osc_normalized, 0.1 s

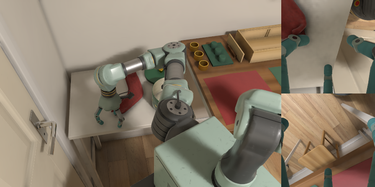R 379 59 154, 0 0 -100, 0 100 0, 142, tips 0 -82 147, 71 41 147, -71 41 147. L -41 521 33, -10 -12 -99, 30 -95 8, 75, tips 0 46 147, 40 -23 147, -39 -23 147. Base. Camera -197 -73 884, 30 58 -75, 87 -50 -4

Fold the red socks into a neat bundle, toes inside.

[0.000, 0.000, 0.000, 0.000, 0.000, 0.000, -1.00, 0.000, 0.000, 0.000, 0.000, 0.000, 0.000, 0.000, 0.000, 0.000, 0.005, 0.005, 0.047, 0.001, -0.005, -0.014, 0.25, 0.000, -0.013, 0.000, -0.010, 0.006, 0.000, 0.010, 0.006, 0.000, 0.000, 0.000, 0.000]
